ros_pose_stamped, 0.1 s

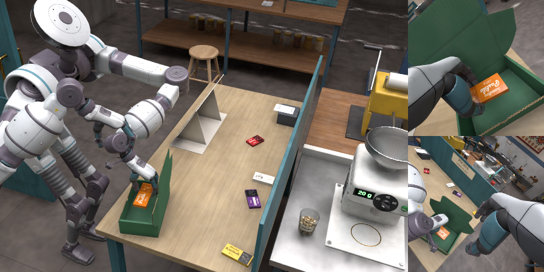R 564 -354 1245, 0 1 -100, 93 37 0, 76, tips 21 10 154, 30 106 155, 6 107 155. L 594 -211 894, 2 1 -100, -99 -16 -2, 52, tips 21 -20 153, 29 -92 155, 6 -93 154. Base. Camera 1248 -1307 2135, -27 75 -60, 93 36 3
right_pose: {position: {x: 0.5643, y: -0.3538, z: 1.2447}, orientation: {x: -0.563, y: -0.827, z: -0.005, w: 0.004}}
right_gripper: {position: 0.0760}
right_thumb: {thumb_x: 0.0214, thumb_y: 0.0100, thumb_z: 0.1535}
right_index: {index_x: 0.0300, index_y: 0.1063, index_z: 0.1547}
right_middle: {middle_x: 0.0059, middle_y: 0.1065, middle_z: 0.1551}
left_pose: {position: {x: 0.5935, y: -0.2110, z: 0.8940}, orientation: {x: -0.761, y: 0.649, z: -0.003, w: 0.010}}
left_gripper: {position: 0.0523}
left_thumb: {thumb_x: 0.0212, thumb_y: -0.0200, thumb_z: 0.1529}
left_index: {index_x: 0.0294, index_y: -0.0923, index_z: 0.1547}
left_middle: {middle_x: 0.0063, middle_y: -0.0929, middle_z: 0.1542}
base: {forward: 0.0000, left: 0.0000, turn_left: 0.000}

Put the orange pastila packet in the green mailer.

right_pose: {position: {x: 0.5642, y: -0.3528, z: 1.2445}, orientation: {x: -0.563, y: -0.827, z: -0.005, w: 0.004}}
right_gripper: {position: 0.0762}
right_thumb: {thumb_x: 0.0219, thumb_y: 0.0098, thumb_z: 0.1535}
right_index: {index_x: 0.0300, index_y: 0.1065, index_z: 0.1547}
left_pose: {position: {x: 0.6007, y: -0.2172, z: 0.8470}, orientation: {x: -0.762, y: 0.647, z: -0.009, w: 0.009}}
left_gripper: {position: 0.0375}
left_thumb: {thumb_x: 0.0218, thumb_y: -0.0349, thumb_z: 0.1509}
left_index: {index_x: 0.0298, index_y: -0.0819, index_z: 0.1525}
left_middle: {middle_x: 0.0066, middle_y: -0.0877, middle_z: 0.1532}
base: {forward: 0.0000, left: 0.0001, turn_left: 0.000}
